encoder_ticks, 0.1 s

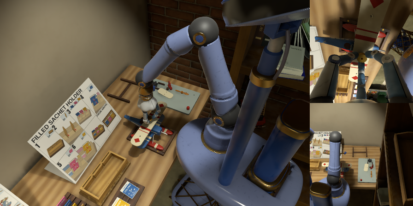R joints -1 17 20 129 -10 36 -148, 383 108 152, -2 -1 -100, -100 7 1, 20, tips 0 -16 146, 17 9 146, -16 9 146. Torso joints 574. Base. Camera -171 614 1075, 48 -48 -74, -74 -67 -5
2040,2245,2273,3512,1934,2462,362,20,0,-16,146,17,9,146,-16,9,146,574,0,0,2048

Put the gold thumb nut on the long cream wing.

2036,2250,2270,3514,1929,2455,370,5,0,-9,142,6,3,141,-7,4,143,575,0,0,2048
